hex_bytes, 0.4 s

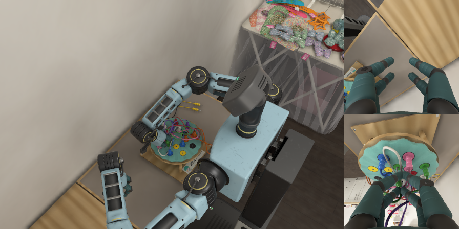R -28 1184 782, 39 82 41, -73 0 69, 0, tips 19 -3 131, 19 7 133, -19 4 131, -19 -8 131. L -201 1131 507, 0 100 0, -98 0 -19, 30, tips 18 23 131, 19 -23 131, -19 -23 131, -19 23 131. Base. Camera 1360, 0 79 61, 100 0 0

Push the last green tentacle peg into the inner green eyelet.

7BF80A87F8037687F6FEF800800800800800800800800800800800800800800800800800800BC0800800800800800800800800800800800800800800800
